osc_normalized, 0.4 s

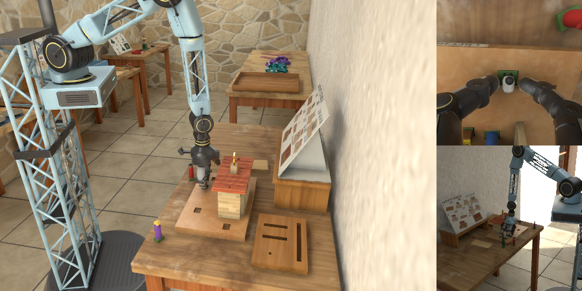R 545 -163 56, 2 7 -100, 32 95 7, 25, tips 0 -26 176, 30 124 158, 0 23 178, -30 124 158. Camera 484 -1308 789, 9 89 -45, 99 -11 -2

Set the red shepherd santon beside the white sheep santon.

[0.003, 0.002, 0.279, 0.021, 0.026, -0.132, 0.67, 0.000, 0.000, 0.000, 0.000, 0.000, 0.000, 0.000, 0.000, 0.000, 0.000, 0.000, 0.000]
